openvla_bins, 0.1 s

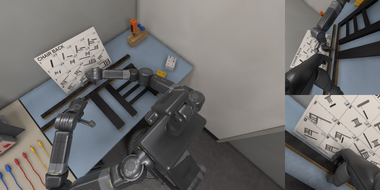R -380 -103 1028, -7 43 90, -71 -66 26, 39, tips 15 19 124, 21 74 126, 4 73 125, -12 75 121, -28 77 109. L -352 95 791, -32 36 88, -16 89 -42, 96, tips 15 12 123, 21 -105 124, 4 -106 125, -13 -107 121, -28 -104 102. Base. Camera 930, 7 -42 -90

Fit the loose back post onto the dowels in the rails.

128 128 128 128 128 128 107 128 128 128 128 128 128 128 129 129 128 128 128 128 128 128 128 128 128 128 128 128 255 128 128 128 128 128 128 128 128 128 128 128 128 128 128 128 128 128 128
